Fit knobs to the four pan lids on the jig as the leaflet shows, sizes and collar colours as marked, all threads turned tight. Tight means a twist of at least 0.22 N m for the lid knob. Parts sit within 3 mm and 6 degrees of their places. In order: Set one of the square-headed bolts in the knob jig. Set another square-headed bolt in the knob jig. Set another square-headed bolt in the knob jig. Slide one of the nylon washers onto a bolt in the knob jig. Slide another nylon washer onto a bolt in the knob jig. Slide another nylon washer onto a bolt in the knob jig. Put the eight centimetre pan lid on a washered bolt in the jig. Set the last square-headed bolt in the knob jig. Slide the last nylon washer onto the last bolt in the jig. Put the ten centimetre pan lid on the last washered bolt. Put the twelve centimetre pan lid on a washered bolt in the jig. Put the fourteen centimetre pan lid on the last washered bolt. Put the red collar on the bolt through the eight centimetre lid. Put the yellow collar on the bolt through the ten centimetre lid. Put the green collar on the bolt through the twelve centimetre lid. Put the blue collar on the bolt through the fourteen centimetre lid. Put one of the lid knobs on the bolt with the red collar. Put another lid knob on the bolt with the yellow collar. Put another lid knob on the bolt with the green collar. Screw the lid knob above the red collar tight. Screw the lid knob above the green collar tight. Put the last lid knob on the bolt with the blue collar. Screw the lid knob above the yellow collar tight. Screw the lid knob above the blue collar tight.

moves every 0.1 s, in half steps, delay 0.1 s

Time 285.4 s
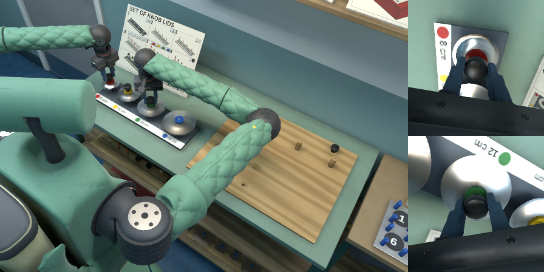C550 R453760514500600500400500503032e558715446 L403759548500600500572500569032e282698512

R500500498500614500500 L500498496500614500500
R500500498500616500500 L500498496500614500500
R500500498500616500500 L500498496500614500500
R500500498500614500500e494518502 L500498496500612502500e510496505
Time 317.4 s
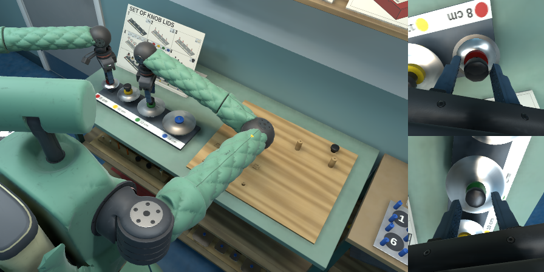C550 R455752514501600500485500401046e556724445 L403760548500600500450500587046e282697512

R595482465500484502500e573454438
R603490462500482502500
R607494462500482500500
R607494464500482500500
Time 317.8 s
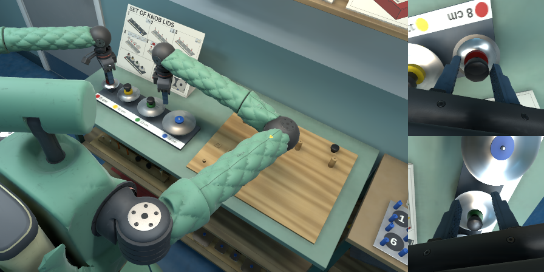C550 R473748507500600501496501400046e573713431 L403761548500600500450500587046e282697512

R607496464498482500500
R611496465498482500500
R609498467500484498503e548498422
R609498467500484498500e544494421
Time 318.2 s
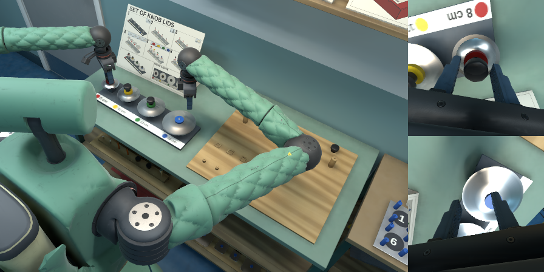C550 R497748501500600500509500400046e586713414 L403760548500600500450500587046e282697512

R611498469500482500500e540496421
R609498473500482500500
R613498473500482500500
R610496475500482500500
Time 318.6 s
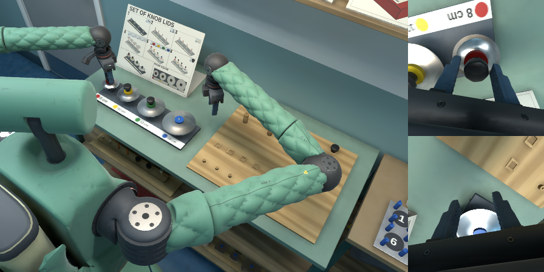C550 R520748495500600500522500402049e596712395 L403761548500600500450500587046e282697512

R610498475500482500500
R612496477500482498500e519496439
R610496477500484498500e517492443
R610496477500484500500e514492445
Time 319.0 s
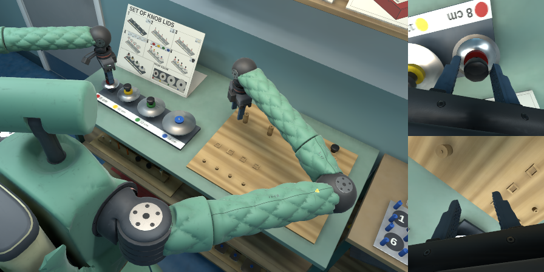C550 R544748490500600500535500406049e602711378 L403760548500600500450500587046e282697512

R610498475500482500500
R612498475500482498500
R612498475500482498500
R612496477500482500500
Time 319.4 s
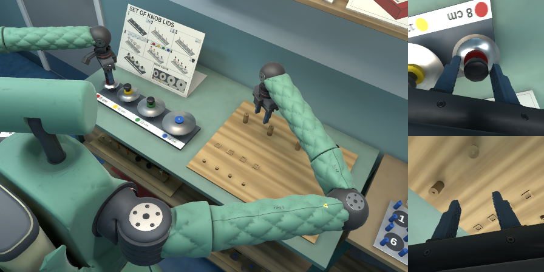C550 R568748485500600500547500412049e605710365 L403760548500600500450500587046e282697512

R610498477500482500500e505494468
R612498475500482498500e504490470
R610496475500484498500
R608498477500484500500
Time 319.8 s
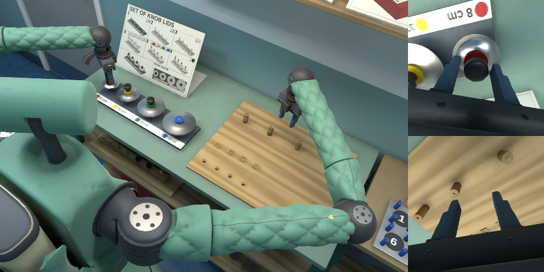C550 R592748481500600500559500419049e606708356 L403761548500600500450500587046e282697512

R612500477500482500500
R614504475500482500500
R612508475502482498500e500498496
R608516477502482498500e500500502
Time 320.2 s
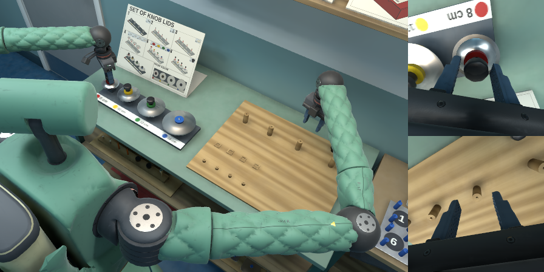C550 R616748476499600500569500427049e607708351 L403760548500600500450500587046e282697512

R606526476500482498500e499504510
R586542481500482498500
R567548485500484498500
R541552489500486498500
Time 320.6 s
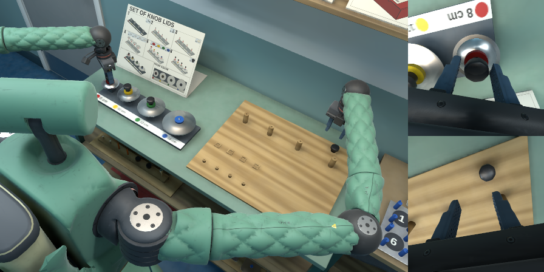C550 R638754472499600500578501437049e607708349 L403760548500600500450500587046e282697512

R518546495500490500500
R504538496
R500528498
R498520500
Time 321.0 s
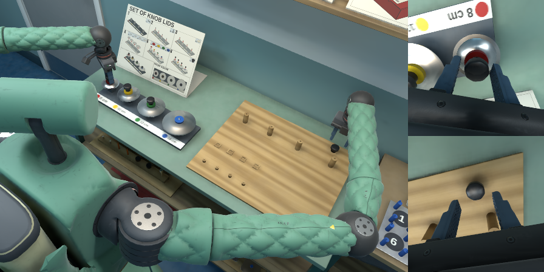C550 R644765471499600500582501443049e606712349 L403760548500600500450500587046e282697512

R498516500
R498510498
R498506498
hold
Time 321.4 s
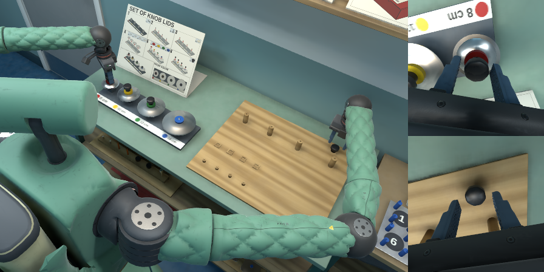C550 R644769471499600500582500443049e606714349 L403760548500600500450500587046e282697512

hold
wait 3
R498498500
hold
hold
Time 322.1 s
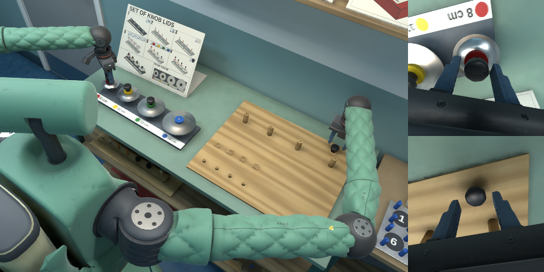C550 R644769471500600500582500443049e606714350 L403760548500600500450500587046e282697512

hold
R500506496
R500518496
R500530498e497512514
R498534500e497514516
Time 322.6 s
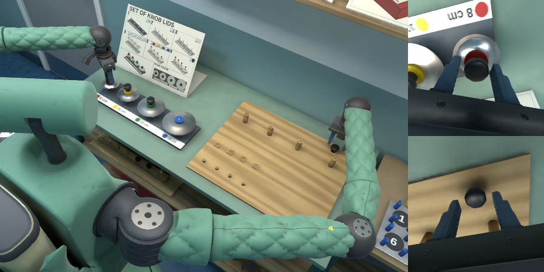C550 R644771471500600500582500443049e606715349 L403760548500600500450500587046e282697512

R498526498e499508518
R498514498e497508512
R500504498
hold
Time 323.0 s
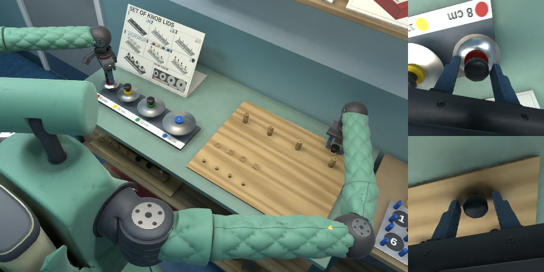C550 R644777471500600500582500443049e606716350 L403760548500600500450500587046e282697512

hold
R498496498500500498482
hold
hold
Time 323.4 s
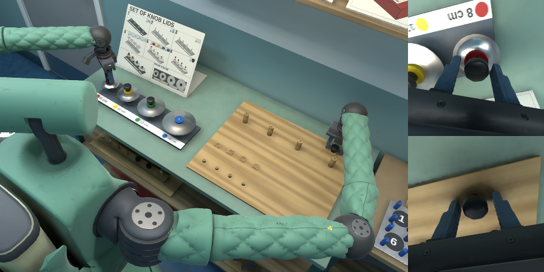C550 R644778471500600500582500443049e606716350 L403760548500600500450500587046e282697512

hold
hold
hold
R500486498 L500484498
R500472500500496500500 L500472498
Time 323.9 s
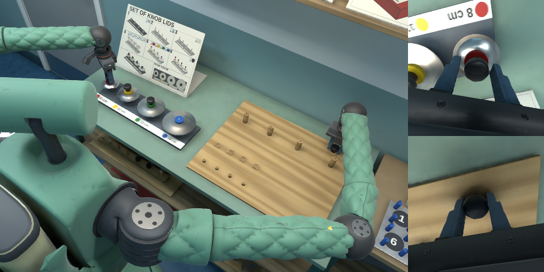C550 R644778471500600500582500443033e606716349 L403760548500600500450500587046e282697512

R498460500502484500500 L498460498
R494452500500470500500 L498454498500498500500
R486436499500452500500 L500460498500482500500
R474424502500436500500 L500476498500462500500
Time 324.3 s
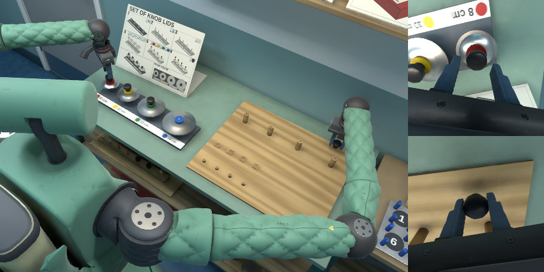C550 R643769471500600500590500457033e606714349 L403752548500600500448500586046e282696511

R454420504500428500500e501474508 L500482498500438500500
R431422509500426500500e501474510 L502480496500418500500
R415438509500430502500e501482514 L504480494500412500500
R405454512500430502500e500488520 L505480492500410500500
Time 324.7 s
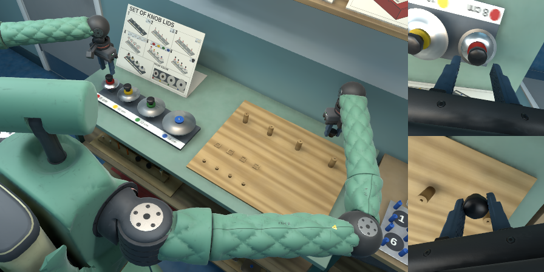C550 R632753473500600501600500509033e607708348 L404748548500600500414500550046e282695512

R401472512498428500500 L507480493500410500500
R395480514500426500500 L511480491500408500500e521492516
R391490513500428502500 L513484489500408500500e519490516
R393494513500430502500 L513486489500410500503e519490516
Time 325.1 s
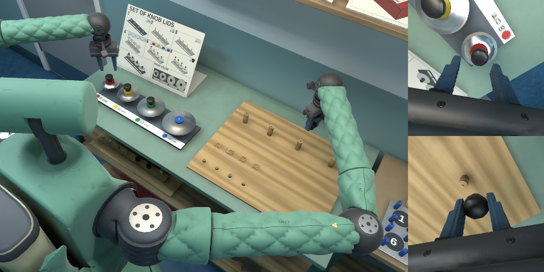C550 R610748476500600500582500558033e607706349 L406745546500600500401500487046e283694513

R390496515500428500500 L515488487500410500500
R393496513500428500500 L515488487500410500500
R393498513500428502500 L517490485500410500500
R393498513500426502500e494506548 L517492485500408500500
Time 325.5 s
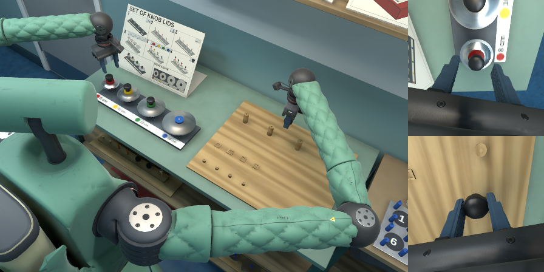C550 R587748479500600500541500591033e607706354 L409743544500600500431500428049e285693514

R393498513500428500500e494500552 L517494485500410500500
R393498513500428500500 L517494485500408500500e525494518
R395498514500428502500 L517494485500410500500e525494518
R395496514500428502500 L517492487500410500500e521488516
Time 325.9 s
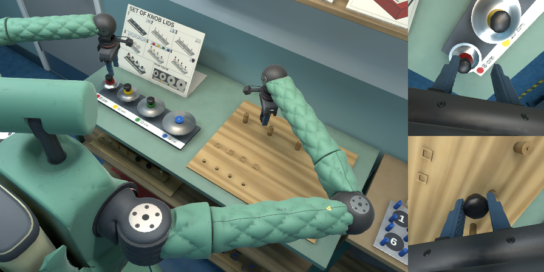C550 R564748482501600500488500599033e605706362 L412742542500600500491500400049e288692517

R393500511500430502500 L517498485500410500500
R395498512500430500500 L517496485500410500500
R397496512500430500500 L517496485500412500500
R395498514500428502500e478504574 L517498485500410500500
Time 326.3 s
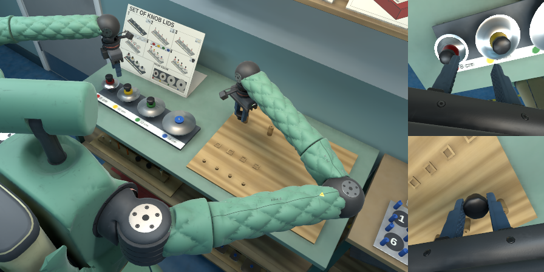C550 R541748485501600500439501579033e603708375 L416742539500600500555500416049e291691519

R395498514500430502500e476500576 L517498485500410500500
R393498513502428500500 L517498485500410498500
R395500512502428500500 L515500485500410498500
R393496513500428502500 L517498485500408500500e525496516
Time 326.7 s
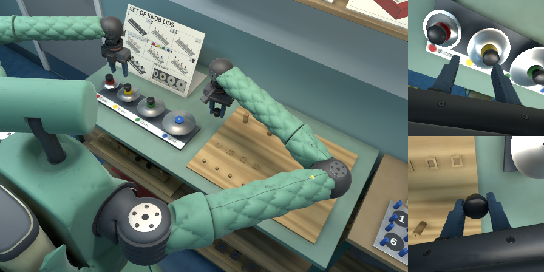C550 R519748489501600500407501537033e598707390 L420743537500600500595500467049e294690521

R395500512500430502500 L517500485500410500500e527494516
R395502512500428500500 L519502485500410500500e527496516
R403506512500426500500 L517504485500408500500e521496514
R415508511500430500500 L515504487500408500500e523500514
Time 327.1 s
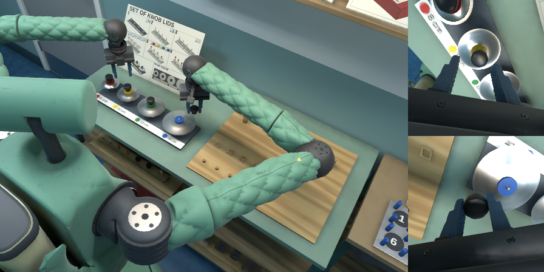C550 R496749492501600500401501484033e590708407 L423744535500600500594500533049e297689523

R435514507500444502500 L513506489500410500500e519500512
R456518502500460502500 L511508489500414500500e513498509
R478522498502478502500 L507506493502428500500
R494518498 L502506494502448500500
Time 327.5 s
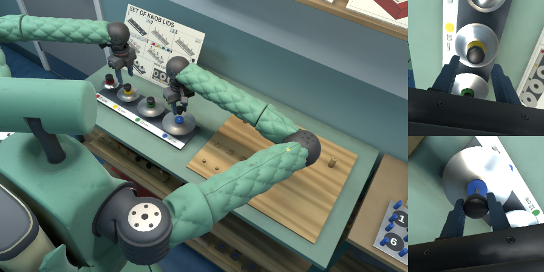C550 R484753494500600499414500449033e583710418 L426746533500600500556500583049e300688524

R500518498 L500514496500472500500
R500514498 L500520498500490500500
R500508498 L500520498
R500504498 L500514498
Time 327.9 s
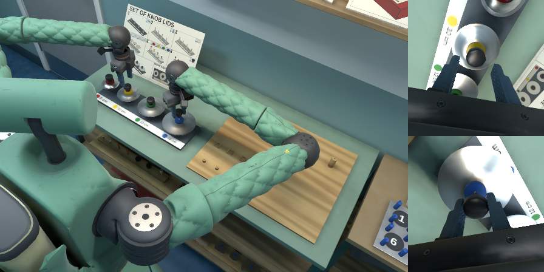C550 R483757494500600500415500448033e583713418 L426750533500600500539500592049e300690525

R500504496 L500510498
R500502496 L500506498
hold
hold
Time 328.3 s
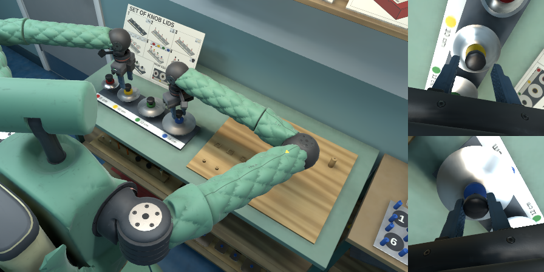C550 R483758494500600500414500448033e583714418 L426752533500600500539500592049e300691525

R500498498
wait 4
R502498496
hold
hold
hold
R498498496 L500506496
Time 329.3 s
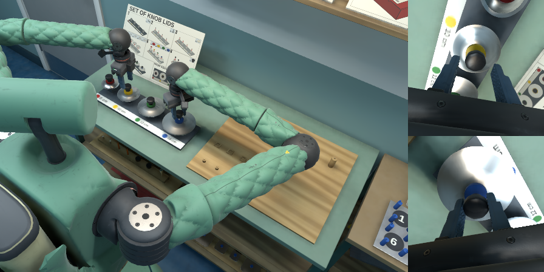C550 R484758494500600500414500448033e583714417 L426752533500600500540500592049e300691525

R498502496 L502516494
R500504496 L502522496
R500506498 L500522496
R500504498 L500518498
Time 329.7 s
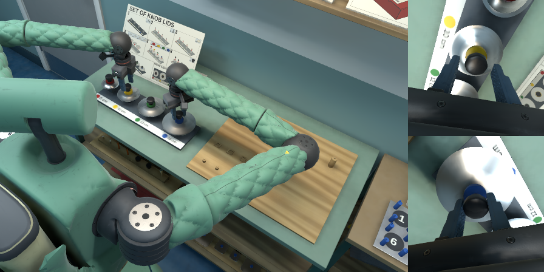C550 R483759493500600500414500448033e583714417 L426756533500600500539500592049e301692525

R500504498 L500512498500500500460
R500504496 L500506496500500500460
R500502496 L500500496500500500460
L500496498500500500467
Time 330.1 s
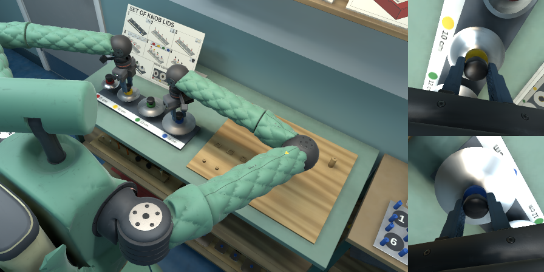C550 R483760493500600500414500448033e583715417 L426759533500600500539500592032e301693525

hold
hold
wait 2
R500498498500546500490e496504506 L500496496500546500500e507496507
R500498498500592500490 L500496496500594500500
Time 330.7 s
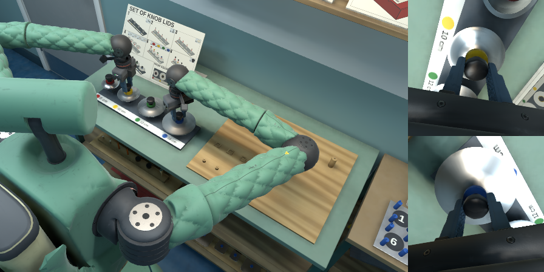C550 R483760493500600500413500451033e583715417 L426759533500600500542501591032e301693525

R500498496500614500490 L500496496500614500500
R498498496500614500500 L500498496500614500500e508504505
R498498496500614500500 L500498496500614500500
R498498496500614500500e494518504 L500496496500614500500e508498503
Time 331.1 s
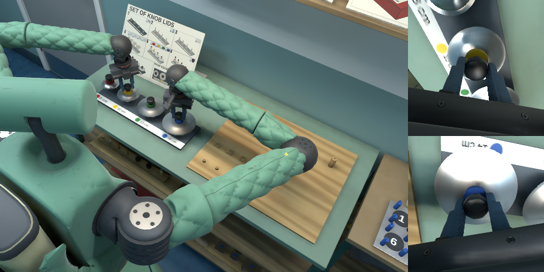C550 R484761493501600500405500530032e583717417 L426759533500600500595500531032e300693525

R498498496500614502500 L500496496498614500500
R498498496500612502500 L500498496498612500500
R498498498500612502500e494518504 L502498496500612500500e508502503
R498498498500612502500 L500498496500612500500
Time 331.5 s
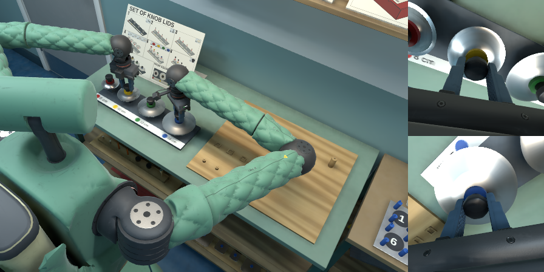C550 R484761493500600500458500591032e582721417 L426759533500600500587500450032e300693525

R498498498500614502500 L500498496500614500500
R498498498500614502500 L500498496498614500500e510502505
R498498498500612500500 L500498496498612500500
R498498498500614500500 L500498496500614500500e510500505
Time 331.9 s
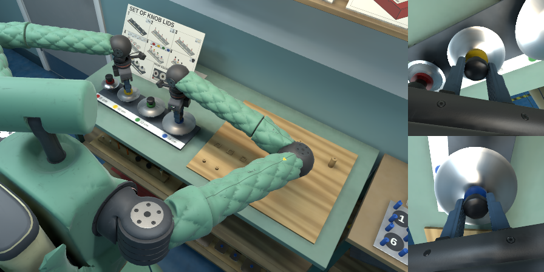C550 R484761493500600500540500592032e582724417 L426759533500600500521500402032e300693525

R498498498500614502500 L500498496500614500500
R498498498502614502500e494520502 L500498496500614502500
R498498498502612500500 L500498496500612502500e511500507
R498498498500612500500 L500498496500612500500
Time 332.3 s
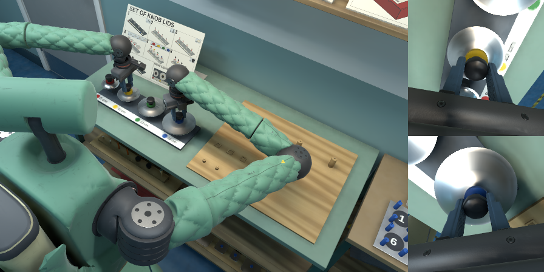C550 R484761493500600500595500532032e581727417 L426759533500600500441500419032e300693525

R498498498500614502500 L500498496500614500500
R498498498502612502500 L500498496500612500500e510500505
R498498498502614502500 L500498496500614500500
R500498498502612502500 L500498496500612500500
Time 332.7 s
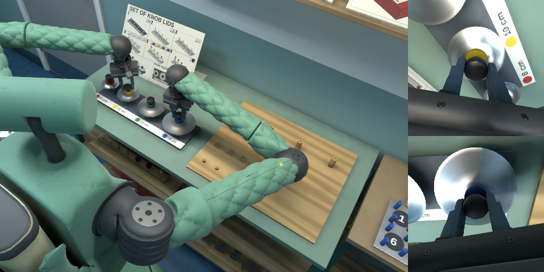C550 R484761493501600500587499450032e579732417 L426759533500600500400500490032e300693525

R498498498502612502500 L500498496500612500500e508498505
R498498498500614500500 L500498496500614502500
R498498498500612500500e490524503 L500498496500612502500
R498498498502606500510 L500498498500608500510
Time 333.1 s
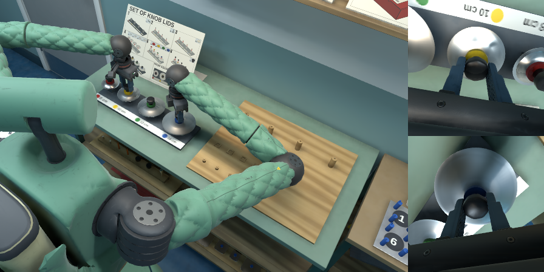C550 R483761493501600500522499402032e578738417 L426759533500600500426500567032e300692525

R500498498502566500500 L500498498498566500500
R500498498500524502500 L500498498500524500500
R500498498 L500498498500504500500
R500498496502492500500 L500496496500492500500
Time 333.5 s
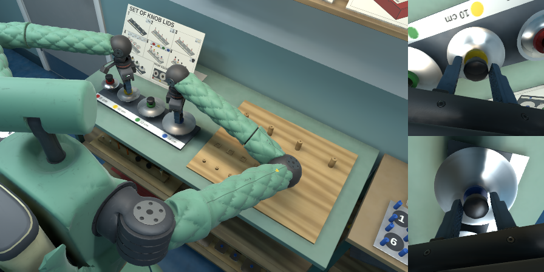C550 R483761493500600499482500402042e576741417 L426760533500600500458500591042e300693525

R500498496502454500500 L500496496500452500500e510500505
R500498498500412500500 L500496496500412500500
R500496498500390500500 L500496498500392500500e510500505
R500498498500386500500 L500498498500386500500
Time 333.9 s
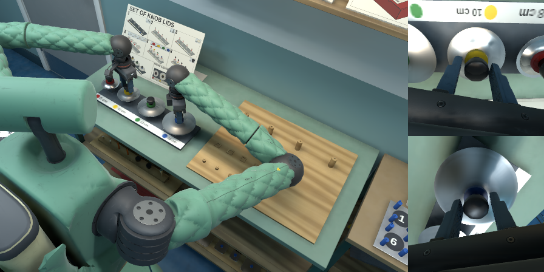C550 R483761493500600500525500403042e577739417 L426759533500600500424500565042e300693525

R500496498500388500500 L500498498500386500500e510502505
R500496498500388500500 L500498498500388500500
R500496496500388500500 L500496498500388500500e510500505
R500498496500386500500 L500496496500388500500
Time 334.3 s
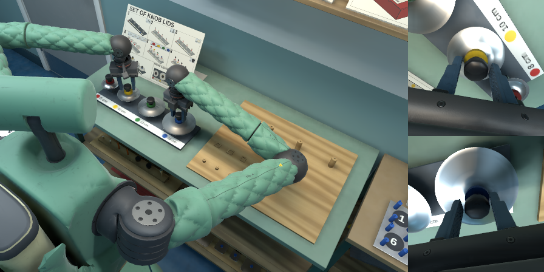C550 R483761494500600500589500454042e579733417 L426760533500600500401500487042e300693525

R500498498500386500500 L502496496502388500500e510498505
R500498498500388500500 L500498498500388500500
R502496498500390500500 L500494498500388500500
R500494496500388500500e504476502 L500494498500386500500e509498509
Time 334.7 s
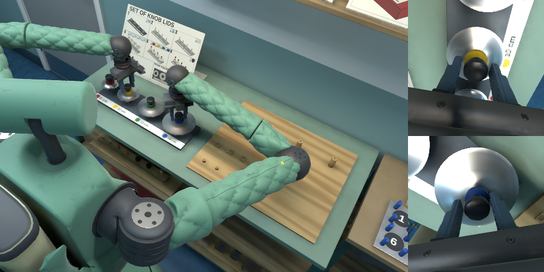C550 R483761494500600500594500535042e581729417 L426760533501600500443500418042e300693525

R500498496500386500500 L500498496500386500500
R500496498500388500500 L500496496500388500500
R500498498500388500500 L500498496500388500500e508498505
R500498498500388500500 L500498498500388500500
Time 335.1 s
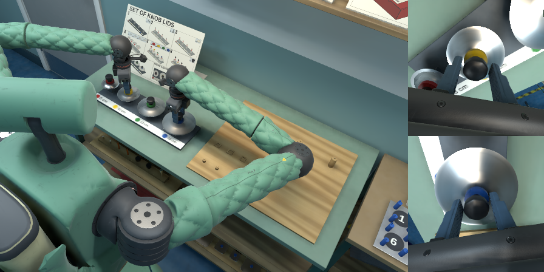C550 R483761493500600500538500593042e582724417 L426759533500600500523500403042e300693525

R500498496500384500500e502484502 L500496498500386500500
R500496498500386500500 L500496498500386500500
R500496498500386500500 L500496496500386500500
R500498496500386500500 L500498496500386500500
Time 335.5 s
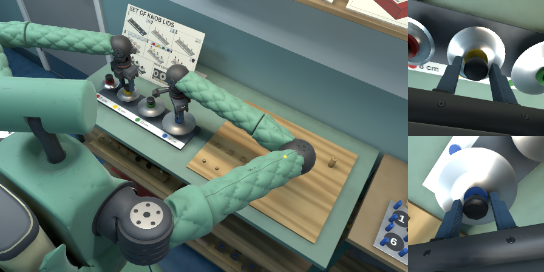C550 R483761493500600499456501590042e582720417 L426759533500600500588500452042e300692525

R500496498500386500500 L500496498500386500500e508498505
R500496498500388500500 L500498498500388500500
R500498498500388502500 L500496498500388500500
R500498496500386502500e502488502 L500496496500384500500e506504506
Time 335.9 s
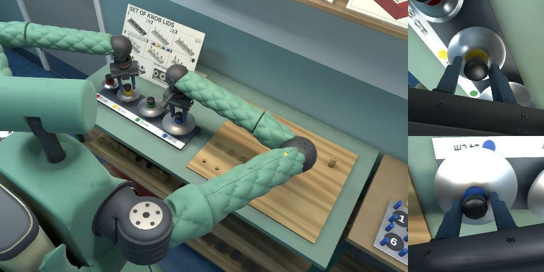C550 R483761493501600499404501528042e582718418 L426760533499600500594501533042e301692525

R500498496502386500500 L500496498500386500500
R500496496502392500500 L500496498500394500500
R500496498500434500500 L500496496502434500500e510498505
L500498496502474500500
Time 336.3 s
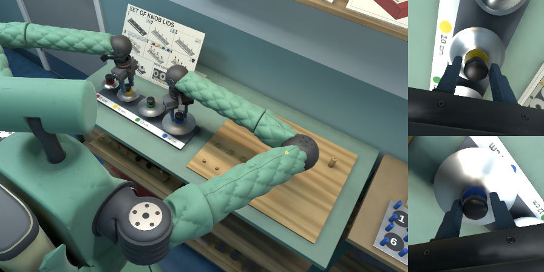C550 R483761493500600500412500452042e583715417 L426759533500600499544501590042e300693525

hold
R500498496500500500460 L500496498500500500460
R500498496500500500460 L500496498500500500460
R500498498500500500460 L500498498500502500460
R500498498500500500467 L502498496500502500462
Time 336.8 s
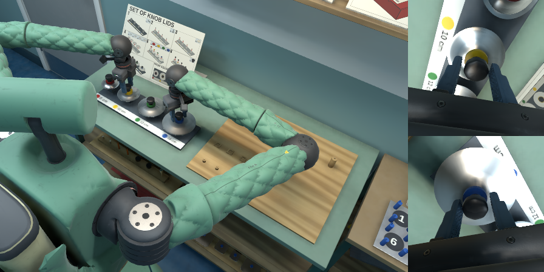C550 R483761493500600500415500448033e583714418 L426759533500600500539500592038e300692525

hold
hold
hold
hold
R500498498502548500500 L500498496500546498500
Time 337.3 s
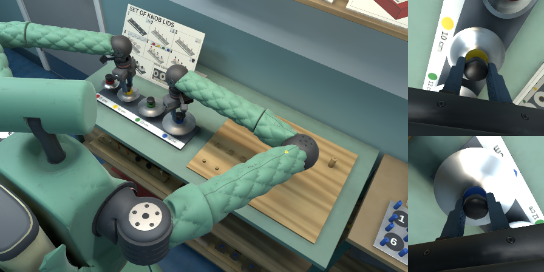C550 R483761493501600499415500448031e583714418 L426759533499600500540500592032e301692525

R500498498502594500500 L500498496500592498500
R500498498500612500500e496516502 L500498496500614500500e510502503
R500498498500612500500 L500498496500614502500
R500498496500614500500 L502498496498614500500
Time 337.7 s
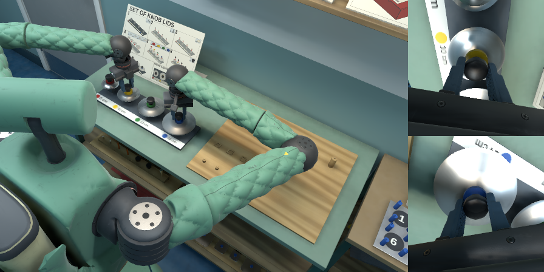C550 R483761493500600500400500499031e583716417 L426759533500600501581500559032e300693525

R500498496500616500500 L500498496498614500500e510504505
R500498496500614500500 L500498496500614500500
R500498496500612500500 L500498496500614500500e510500505
R498498496500612500500 L500498496500612500500
